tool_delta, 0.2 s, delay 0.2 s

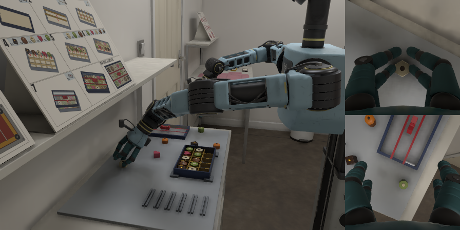R 100 420 1327, -41 91 -9, -20 0 98, 112, tips 19 -66 131, 19 66 131, -19 66 131, -19 -66 131. L -188 501 986, -62 77 -17, -26 0 97, 7, tips 19 14 128, 19 -9 127, -19 -19 130, -19 19 130. Base. Camera 1364, 0 32 95, 100 -1 0

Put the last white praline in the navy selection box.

R500500500t500500500i500500500m500500500r500500500 L508498480500500500493t500497500i500502499m500512496r500488496 B500500500
